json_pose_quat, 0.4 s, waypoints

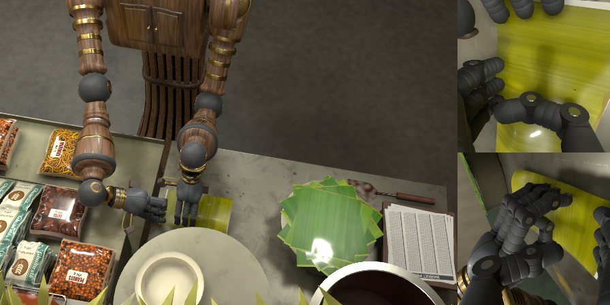R 668 158 1027, -17 87 -45, -4 -47 -88, 37, tips 0 17 124, 23 68 149, 0 72 147, -23 74 147. L 649 206 962, 35 0 -94, -94 0 -35, 0, tips 0 -22 109, 23 -38 146, 0 -38 147, -23 -39 147. Camera 1224 320 2410, -49 -1 -87, -15 99 7
{"right": {"position": [0.668, 0.158, 1.027], "rotation": [0.515, -0.852, -0.029, 0.084], "gripper": 0.037, "thumb": [0.000, 0.017, 0.124], "index": [0.023, 0.068, 0.149], "middle": [0.000, 0.072, 0.147], "ring": [-0.023, 0.074, 0.147]}, "left": {"position": [0.649, 0.206, 0.962], "rotation": [0.127, -0.695, 0.696, -0.126], "gripper": 0.000, "thumb": [0.000, -0.022, 0.109], "index": [0.023, -0.038, 0.146], "middle": [0.000, -0.038, 0.147], "ring": [-0.023, -0.039, 0.147]}}

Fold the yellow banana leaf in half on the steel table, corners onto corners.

{"right": {"position": [0.667, 0.159, 1.026], "rotation": [0.516, -0.852, -0.029, 0.084], "gripper": 0.039, "index": [0.023, 0.074, 0.147], "middle": [0.000, 0.074, 0.147]}, "left": {"position": [0.648, 0.238, 0.952], "rotation": [0.126, -0.695, 0.697, -0.123], "thumb": [0.000, -0.022, 0.111], "index": [0.023, -0.038, 0.147], "ring": [-0.023, -0.038, 0.147]}}
